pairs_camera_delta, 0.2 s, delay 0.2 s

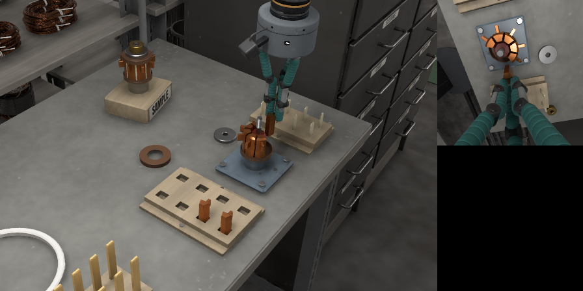R 106 -63 1034, -4 78 62, -99 -9 5, 6. Camera 689, 4 -78 -62

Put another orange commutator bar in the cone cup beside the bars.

position x=-3 y=+3 z=-4 rotation rx=-0.4 ry=-0.5 rz=-0.2 grip=-6
